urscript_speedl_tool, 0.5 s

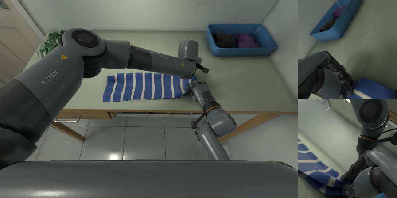R 194 533 355, -14 74 65, -21 -67 71, 0, tips 14 42 122, 24 52 125, 6 56 126, -13 48 121. L 215 543 463, -3 100 -3, -62 -4 -78, 0, tips 17 -40 123, 24 -53 125, 6 -50 125, -13 -48 121. Base. Head 0 60. Camera 1371, 0 87 50, 100 0 0

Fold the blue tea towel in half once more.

speedl(in_tool([0.028, 0.061, -0.053, -0.08, -0.08, -0.57]), a=5) # right
rq_move(254) # right
set_thumb([0.000, 0.000, 0.000]) # right
set_index([0.000, 0.000, 0.000]) # right
set_middle([0.000, 0.000, 0.000]) # right
set_ring([0.000, 0.000, 0.000]) # right
speedl(in_tool([-0.039, 0.029, -0.104, 0.03, -0.01, 0.45]), a=5) # left
rq_move(255) # left
set_thumb([0.000, 0.000, 0.000]) # left
set_index([0.000, 0.000, 0.000]) # left
set_middle([0.000, 0.000, 0.000]) # left
set_ring([0.000, 0.000, 0.000]) # left
set_base([0.000, 0.000, 0.000])
set_head([0.00, 0.00])
